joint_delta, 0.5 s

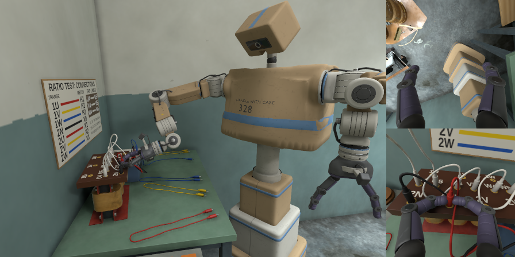R joints 78 45 -112 108 -39 -91 -116, 516 -393 196, 82 -48 -30, -49 -87 4, 6, tips 0 -13 129, 0 10 130. L joints 101 61 -102 142 -84 0 -71, 251 331 182, 0 0 -100, 47 -88 0, 126, tips 0 75 146, 0 -74 147. Torso joints 533. Base. Camera 880 400 531, -69 -69 -23, -70 71 -3

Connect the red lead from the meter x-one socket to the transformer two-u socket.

R501500499500500500500524t500491502i500514501 B500500500
